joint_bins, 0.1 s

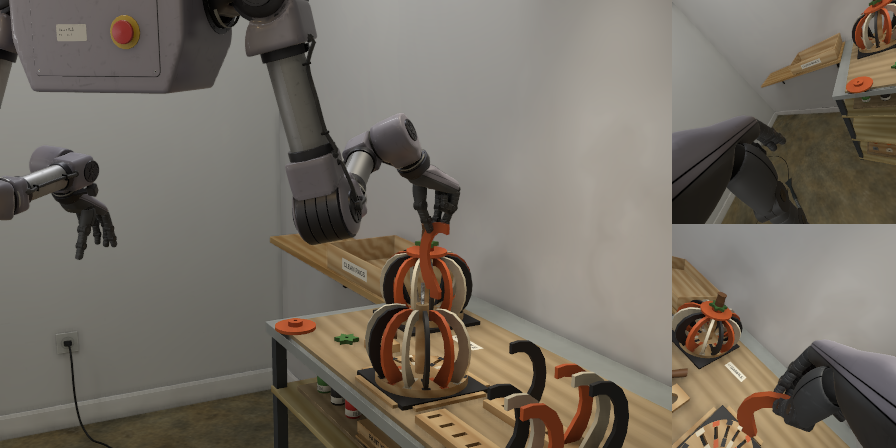R joints -3 14 109 -12 -75 42, 460 -400 333, 6 -3 -100, 80 -60 6, 2, tips 15 38 123, 21 54 125, 5 54 125, -12 42 56, -28 40 52. L joints -20 13 117 8 -59 7, 373 324 259, 0 0 -100, -100 0 0, 96, tips 15 12 123, 26 -105 124, 5 -106 125, -16 -106 122, -40 -102 103. Torso joints 789. Base. Camera -1172 -693 697, 93 28 -21, 29 -96 0

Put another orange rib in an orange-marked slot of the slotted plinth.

125 119 121 122 141 124 0 128 128 128 128 128 128 128 128 128 128 128 128 128 128 128 128 128 128 128 128 128 255 128 128 128 128 128 128 128 128 128 128 128 128 128 128 128 128 128 128 128
